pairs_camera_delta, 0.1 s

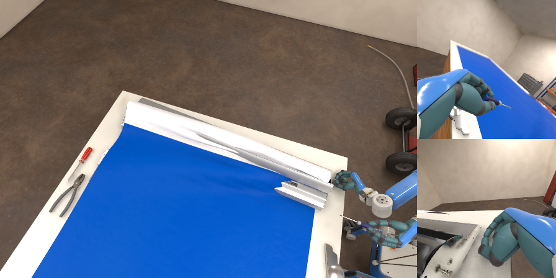R 582 186 1264, -74 5 67, 40 -77 49, 0, tips 17 37 106, 19 53 108, 6 44 68. L 549 297 918, -87 -17 46, 41 -77 49, 7, tips 15 -36 124, 24 -58 125, 6 -57 125. Base. Camera 1161, 4 -52 -85

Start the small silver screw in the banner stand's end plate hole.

R: position x=-1 y=-1 z=+0 rotation rx=+0.0 ry=+0.0 rz=+0.0 thumb thumb_x=+0 thumb_y=+2 thumb_z=-1 index index_x=+0 index_y=-1 index_z=-1 middle middle_x=+0 middle_y=+0 middle_z=+0 | L: position x=+0 y=+0 z=+0 grip=-7 thumb thumb_x=+2 thumb_y=-13 thumb_z=-4 index index_x=-1 index_y=+7 index_z=-3 middle middle_x=+0 middle_y=+5 middle_z=-2
